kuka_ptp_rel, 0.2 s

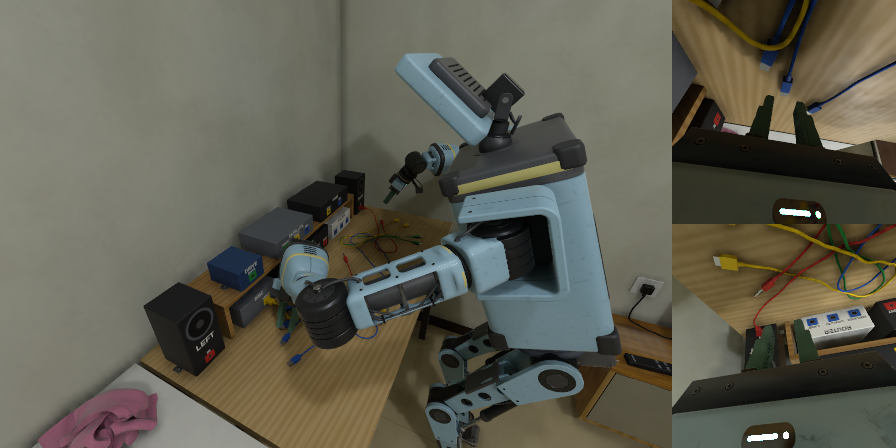R joints 63 81 -47 123 58 -64 45, 478 -404 140, 50 0 -87, 0 100 0, 28. L joints 94 41 -87 93 55 -103 142, 515 331 51, 0 50 -87, -100 0 0, 28. Torso joints 421. Base. Camera 105 805 706, 41 -78 -48, -89 -46 -1

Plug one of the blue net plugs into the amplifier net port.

L: PTP_REL {A1 -0.07, A2 0.12, A3 0.02, A4 0.28, A5 -0.02, A6 -0.07, A7 0.15}
